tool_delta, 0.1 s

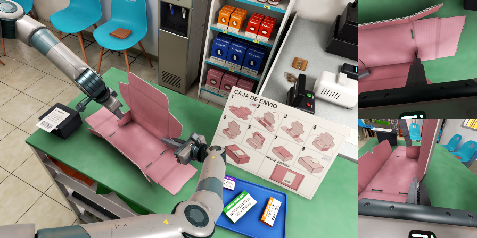R -9 849 635, -69 42 59, 65 0 76, 3. L -204 811 727, 24 93 28, -77 0 64, 0. Base. Camera 888, 4 75 66, 100 -6 0

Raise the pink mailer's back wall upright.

R499500500500500500497 L501500502500501500500 B500500500
